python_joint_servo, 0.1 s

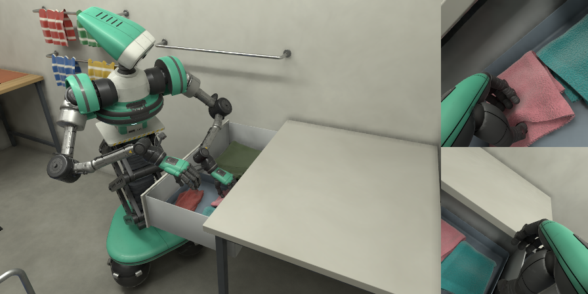R joints 49 32 -47 113 38 -59 25, 537 7 238, 15 27 -95, 80 54 27, 60, tips 15 10 125, 21 84 126, 4 84 125, -12 85 121, -28 86 109. L joints 29 49 -59 111 -8 -75 93, 470 224 24, 15 7 -99, -88 -44 -17, 32, tips 15 -24 124, 21 -72 125, 4 -71 124, -13 -73 121, -27 -74 109. Torso joints 181. Base. Camera 1454 -457 976, -72 48 -50, 57 82 -4
right.servo_j([0.854, 0.566, -0.820, 1.967, 0.667, -1.026, 0.438])
right.gripper.move(0.060)
right.move_thumb(0.015, 0.010, 0.125)
right.move_index(0.021, 0.084, 0.126)
right.move_middle(0.004, 0.084, 0.125)
right.move_ring(-0.012, 0.085, 0.121)
right.move_little(-0.028, 0.086, 0.109)
left.servo_j([0.503, 0.855, -1.032, 1.938, -0.147, -1.308, 1.621])
left.gripper.move(0.032)
left.move_thumb(0.015, -0.024, 0.124)
left.move_index(0.021, -0.072, 0.125)
left.move_middle(0.004, -0.071, 0.124)
left.move_ring(-0.013, -0.073, 0.121)
left.move_little(-0.027, -0.074, 0.109)
torso.move(0.181)
base.move(0.000, 0.000, 0.000)

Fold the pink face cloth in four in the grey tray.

right.servo_j([0.855, 0.565, -0.821, 1.966, 0.668, -1.027, 0.437])
right.move_thumb(0.015, 0.009, 0.125)
right.move_index(0.021, 0.084, 0.125)
left.servo_j([0.502, 0.852, -1.033, 1.928, -0.142, -1.302, 1.621])
left.gripper.move(0.003)
left.move_thumb(0.018, -0.049, 0.117)
left.move_index(0.021, -0.058, 0.122)
left.move_middle(0.004, -0.065, 0.124)
left.move_ring(-0.013, -0.067, 0.121)
left.move_little(-0.027, -0.069, 0.109)
